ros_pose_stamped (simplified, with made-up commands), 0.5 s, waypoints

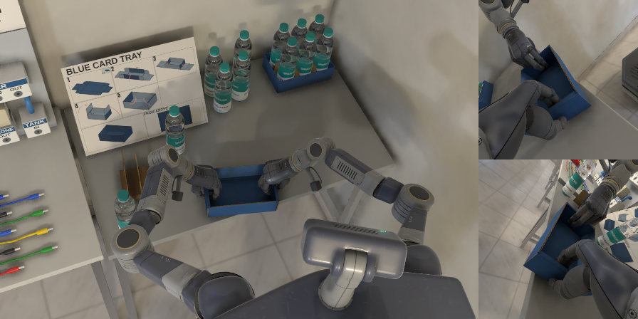R 548 -48 30, 4 5 -100, 6 100 5, 8, tips 15 33 124, 23 57 125, 6 56 124, -10 43 53, -22 42 51. L 556 160 36, 0 -4 -100, 7 100 -4, 8, tips 16 -36 123, 23 -60 124, 6 -59 124, -10 -43 56, -22 -42 51. Base. Camera -326 345 1635, 52 -16 -84, -20 -98 7
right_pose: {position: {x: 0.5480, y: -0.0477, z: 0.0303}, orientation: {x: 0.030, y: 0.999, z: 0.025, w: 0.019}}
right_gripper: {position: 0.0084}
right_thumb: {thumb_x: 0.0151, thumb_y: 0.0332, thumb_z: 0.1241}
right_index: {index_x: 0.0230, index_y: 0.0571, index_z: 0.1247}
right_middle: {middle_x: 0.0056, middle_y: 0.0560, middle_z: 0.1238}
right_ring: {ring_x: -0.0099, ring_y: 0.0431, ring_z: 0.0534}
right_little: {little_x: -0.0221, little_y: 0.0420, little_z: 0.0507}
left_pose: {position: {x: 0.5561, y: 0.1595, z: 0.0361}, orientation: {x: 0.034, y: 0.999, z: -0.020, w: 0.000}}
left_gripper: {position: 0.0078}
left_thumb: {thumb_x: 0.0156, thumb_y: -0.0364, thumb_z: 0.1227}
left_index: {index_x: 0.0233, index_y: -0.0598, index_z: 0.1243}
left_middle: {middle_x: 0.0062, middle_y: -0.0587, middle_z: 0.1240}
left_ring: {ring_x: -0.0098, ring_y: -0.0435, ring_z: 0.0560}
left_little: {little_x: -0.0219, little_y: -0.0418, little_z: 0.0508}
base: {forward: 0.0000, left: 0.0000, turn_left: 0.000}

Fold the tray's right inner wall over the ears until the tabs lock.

right_pose: {position: {x: 0.5441, y: -0.0499, z: 0.0121}, orientation: {x: 0.031, y: 0.999, z: 0.021, w: 0.002}}
right_gripper: {position: 0.0003}
right_thumb: {thumb_x: 0.0155, thumb_y: 0.0421, thumb_z: 0.1218}
right_index: {index_x: 0.0230, index_y: 0.0570, index_z: 0.1247}
right_middle: {middle_x: 0.0064, middle_y: 0.0552, middle_z: 0.1229}
right_ring: {ring_x: -0.0101, ring_y: 0.0428, ring_z: 0.0564}
right_little: {little_x: -0.0216, little_y: 0.0420, little_z: 0.0509}
left_pose: {position: {x: 0.5575, y: 0.1591, z: 0.0350}, orientation: {x: 0.034, y: 0.999, z: -0.020, w: -0.001}}
left_gripper: {position: 0.0061}
left_thumb: {thumb_x: 0.0155, thumb_y: -0.0379, thumb_z: 0.1231}
left_index: {index_x: 0.0234, index_y: -0.0602, index_z: 0.1246}
left_middle: {middle_x: 0.0065, middle_y: -0.0571, middle_z: 0.1236}
left_ring: {ring_x: -0.0097, ring_y: -0.0419, ring_z: 0.0597}
left_little: {little_x: -0.0210, little_y: -0.0406, little_z: 0.0543}
base: {forward: 0.0000, left: 0.0001, turn_left: 0.000}
